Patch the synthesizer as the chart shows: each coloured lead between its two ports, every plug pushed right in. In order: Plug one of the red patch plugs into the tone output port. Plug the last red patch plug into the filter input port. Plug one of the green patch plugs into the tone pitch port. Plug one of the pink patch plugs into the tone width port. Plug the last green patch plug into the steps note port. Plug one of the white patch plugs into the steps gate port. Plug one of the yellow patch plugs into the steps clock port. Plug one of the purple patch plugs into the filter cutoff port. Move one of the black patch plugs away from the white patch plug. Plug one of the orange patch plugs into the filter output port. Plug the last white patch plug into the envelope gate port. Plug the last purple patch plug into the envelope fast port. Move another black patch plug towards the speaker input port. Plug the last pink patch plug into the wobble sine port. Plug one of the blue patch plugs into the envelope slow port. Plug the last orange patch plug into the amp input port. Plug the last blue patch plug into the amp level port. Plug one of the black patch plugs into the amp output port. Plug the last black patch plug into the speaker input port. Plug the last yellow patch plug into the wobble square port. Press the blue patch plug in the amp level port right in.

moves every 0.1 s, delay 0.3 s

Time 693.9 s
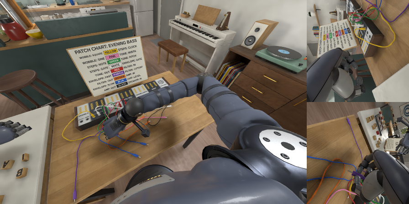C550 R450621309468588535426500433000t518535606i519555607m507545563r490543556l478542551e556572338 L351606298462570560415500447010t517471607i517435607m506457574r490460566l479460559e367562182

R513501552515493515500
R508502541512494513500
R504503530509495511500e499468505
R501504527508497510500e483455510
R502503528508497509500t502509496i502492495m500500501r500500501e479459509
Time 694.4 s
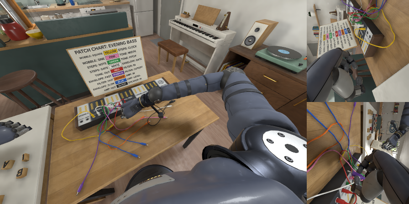C550 R457620337442564550435499424001t519535606i519556608m507545562r490543555l478542551e575563335 L350606298462570560415500447010t517471607i517435607m506457574r490460566l479460559e367562182

R501507531508496510500e481482506
R497514540509496511500t501508496i501493496e483508505 Le500499500
R494516538507496509500e485520504 Le500499500
R493514527504497505500e488520502 L500500501
R494508514e493513501
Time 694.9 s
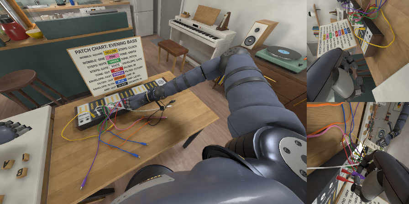C550 R457623355427542554440500420001t519535606i519556608m507545563r490543556l478542551e566550339 L351606298462570560415500447010t517471607i517435607m506457574r490460566l479460559e367562183

R497503505e498504500
R500500500
hold
hold
hold
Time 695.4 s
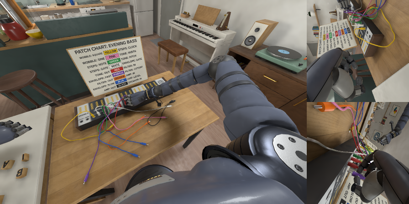C550 R454627363424537553442500418001t519535606i519556608m507545563r490543556l478542551e562556340 L350606298462570560415500447010t517471607i517435607m506457574r490460566l479460559e367562183

hold
hold
hold
hold
hold
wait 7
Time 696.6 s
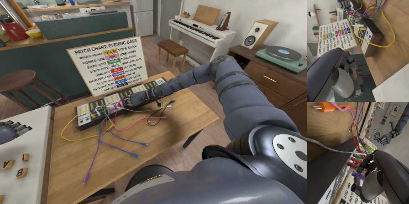C550 R454627363424537554442500418001t519535606i519556608m507545563r490543556l478542551e562556340 L350606298462570560415500447010t517471607i517435607m506457574r490460566l479460559e367562182

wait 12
Rt502507497i502492495
hold
hold
hold
hold
hold
hold
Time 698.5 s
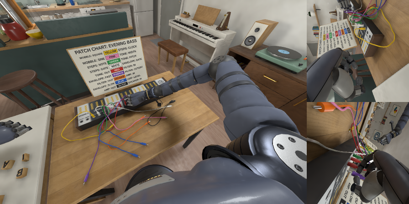C550 R454627362424537554442500418001t519535606i520555608m507545563r490543556l478542551e562556340 L350606298462570560415500447010t517471607i517435607m506457574r490460566l479460559e367562182

R499502501
R498504501499500500500
R498505500
R499505500
R500504500
R501504500
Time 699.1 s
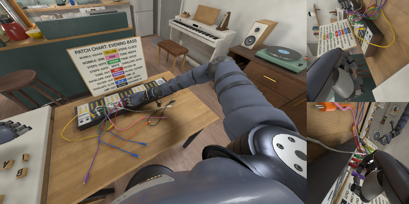C550 R454628363424538553442499418001t519535606i520555608m507545563r490543556l478542551e561557340 L350606298462570560415500447010t517471607i517435607m506457574r490460566l479460559e367562182

R501503500
hold
Rt501509496i501490494
Rt501511495i501489493
Rt502514493i502487491
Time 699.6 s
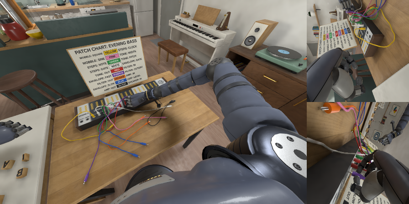C550 R454630363424538553442499418001t519535606i520556608m507545563r490543556l478542551e560558340 L350606298462570560415500447010t517471607i517435607m506457574r490460566l479460559e367562183

R501503500t502512494i501488492
R502506501t502513493i500485490
R503508501t503515492i502484489
R503511501t503517491i502483488
R503510502
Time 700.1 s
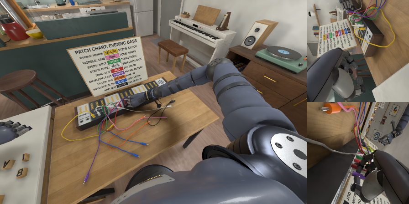C550 R454630363424538553442499418000t519535606i521556608m507545563r490543556l478542551e560558340 L350606298462570560415500447010t517471607i517435607m506457574r490460566l479460559e367562183

R504510502i504484489
R504511503
R504511504
R503511504
R501509503e503509498
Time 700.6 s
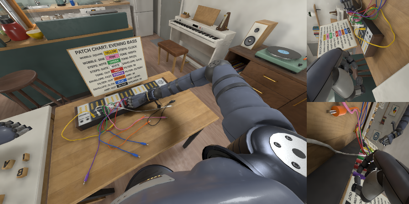C550 R454632364424537553443499418000t518536606i519556608m507545563r490543556l478542551e560560340 L350606298462570560415500447010t517471607i517435607m506457574r490460566l479460559e367562183

R501509502e503510498
R502510501e501506499
R503510501
R503510502t503516491
hold
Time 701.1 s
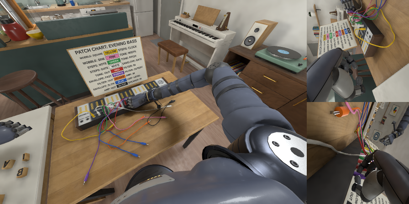C550 R454633364424537553442499418000t517536605i519556608m507545563r490543556l478542551e560562340 L350606298462570560415500447010t517471607i517435607m506457574r490460566l479460559e366562183

R503510502
hold
R503510502
R503509502t502512493i503486492
R501505501t501504498i501495498
R500501500t500499500i500501500
R499500500t501498500i500502500
R499500500t501497501i500503500
